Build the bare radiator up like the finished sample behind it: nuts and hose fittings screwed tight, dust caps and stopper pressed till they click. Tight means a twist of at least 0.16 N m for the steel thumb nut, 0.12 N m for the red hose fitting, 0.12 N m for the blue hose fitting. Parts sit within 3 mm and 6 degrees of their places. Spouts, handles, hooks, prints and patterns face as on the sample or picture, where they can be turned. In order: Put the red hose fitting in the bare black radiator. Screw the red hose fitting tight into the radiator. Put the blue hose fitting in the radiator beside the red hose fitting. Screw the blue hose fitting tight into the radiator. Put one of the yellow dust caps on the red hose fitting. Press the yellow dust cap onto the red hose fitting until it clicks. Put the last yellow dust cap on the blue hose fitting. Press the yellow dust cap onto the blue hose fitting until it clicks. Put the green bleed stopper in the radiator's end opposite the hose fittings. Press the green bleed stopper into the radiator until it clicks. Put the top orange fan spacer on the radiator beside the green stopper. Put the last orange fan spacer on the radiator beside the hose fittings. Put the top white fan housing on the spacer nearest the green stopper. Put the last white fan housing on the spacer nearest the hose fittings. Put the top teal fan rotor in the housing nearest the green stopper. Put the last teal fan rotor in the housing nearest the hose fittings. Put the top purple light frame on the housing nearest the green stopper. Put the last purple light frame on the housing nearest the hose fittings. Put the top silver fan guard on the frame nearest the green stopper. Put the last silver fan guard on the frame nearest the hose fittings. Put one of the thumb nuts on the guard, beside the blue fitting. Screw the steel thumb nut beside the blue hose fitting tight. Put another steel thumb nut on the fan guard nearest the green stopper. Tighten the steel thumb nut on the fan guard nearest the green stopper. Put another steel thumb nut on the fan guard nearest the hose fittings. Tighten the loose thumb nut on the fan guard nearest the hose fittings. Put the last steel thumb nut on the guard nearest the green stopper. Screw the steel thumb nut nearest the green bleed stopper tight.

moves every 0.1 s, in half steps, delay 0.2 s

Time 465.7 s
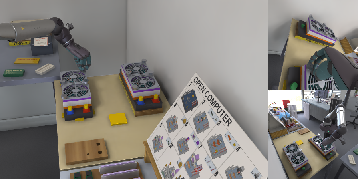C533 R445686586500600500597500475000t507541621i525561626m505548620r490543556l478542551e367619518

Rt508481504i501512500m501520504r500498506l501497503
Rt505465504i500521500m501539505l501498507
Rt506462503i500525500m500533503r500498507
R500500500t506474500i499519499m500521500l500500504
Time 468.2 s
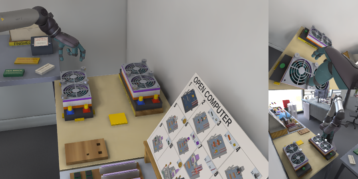C533 R435666572500600500599500510070t515504624i524589625m506589625r490540566l478539559e361601492

hold
hold
hold
hold
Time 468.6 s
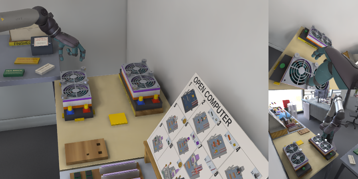C533 R435666572500600500600500510070t515504624i524589625m506589625r490540566l478539559e361601492

done
